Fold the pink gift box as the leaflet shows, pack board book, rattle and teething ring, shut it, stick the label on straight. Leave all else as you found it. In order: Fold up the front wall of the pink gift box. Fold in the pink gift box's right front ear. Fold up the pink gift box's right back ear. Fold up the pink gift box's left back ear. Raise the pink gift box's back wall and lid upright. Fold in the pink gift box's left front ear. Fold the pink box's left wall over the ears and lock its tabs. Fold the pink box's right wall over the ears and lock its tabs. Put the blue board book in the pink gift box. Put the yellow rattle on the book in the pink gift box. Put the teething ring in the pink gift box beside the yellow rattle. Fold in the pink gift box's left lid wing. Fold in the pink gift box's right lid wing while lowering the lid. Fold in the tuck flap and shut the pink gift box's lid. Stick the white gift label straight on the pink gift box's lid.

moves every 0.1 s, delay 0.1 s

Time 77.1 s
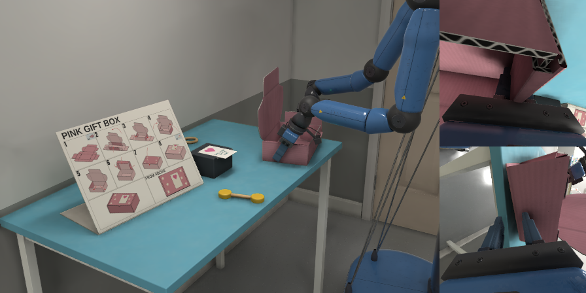C521 R578669749465551422483414452044e647607741 L543672672455588518464500407014e631616613

R496498492491501503500
R497500496
hold
hold
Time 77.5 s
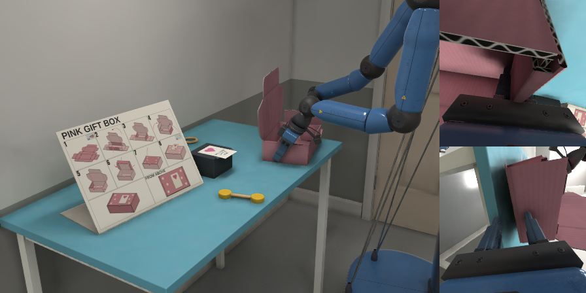C521 R577668746461537416487407465045e645604744 L543672672455588518464500407014e631616613

R492497489498500501500
R488492481498501501500
R488491480504503499500
R490491484510505498500
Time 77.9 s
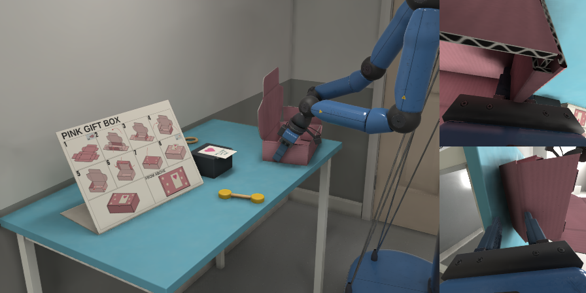C521 R576665743460535415488406467046e646606741 L543672672455588518464500407014e631616613

R491492486514505497500
R491493487517504496503
R490494487518504496500
R490495487518504497500
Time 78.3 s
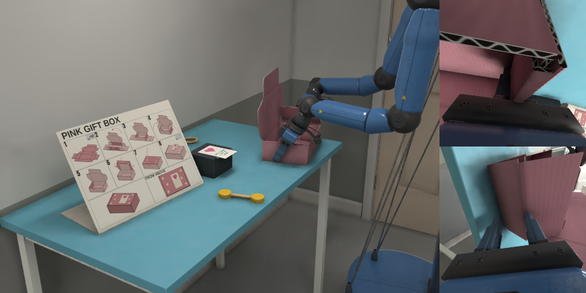C521 R573661736456552427482415450046e656613727 L543672672455588518464500407014e631616613

R491496487518504497505
R492497487518504497500
R491499486518503496500
R490503482518501495500 L498514500
